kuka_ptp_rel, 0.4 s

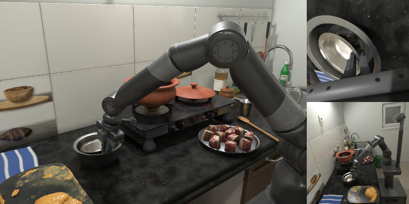R joints -57 36 -22 94 7 36 -67, 572 421 57, 31 8 -95, -93 -21 -32, 10. Camera -208 766 551, 76 -56 -33, -59 -81 0

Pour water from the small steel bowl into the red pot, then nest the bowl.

PTP_REL {A1 0.42, A2 0.20, A3 0.37, A4 -0.13, A5 0.23, A6 0.29, A7 -0.28}
GRIP(25.4)
